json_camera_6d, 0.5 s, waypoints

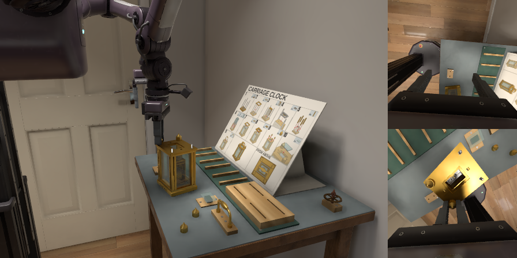R -104 31 824, 0 96 28, -12 28 -95, 16. L -153 -91 985, 0 96 28, 95 -9 31, 91. Base. Camera 411, 0 -96 -28
{"right": {"position": [-0.104, 0.031, 0.824], "rotation": [0.992, 0.039, -0.117, -0.123, 0.277, -0.953], "gripper": 0.016}, "left": {"position": [-0.153, -0.091, 0.985], "rotation": [-0.326, -0.262, 0.908, 0.945, -0.093, 0.312], "gripper": 0.091}, "base": [0.000, 0.000, 0.000]}

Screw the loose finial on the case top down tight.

{"right": {"position": [-0.104, 0.030, 0.824], "rotation": [0.275, 0.272, -0.922, -0.961, 0.078, -0.264], "gripper": 0.000}, "left": {"position": [-0.153, -0.091, 0.985], "rotation": [-0.337, -0.259, 0.905, 0.942, -0.095, 0.323], "gripper": 0.091}, "base": [0.000, 0.000, 0.000]}
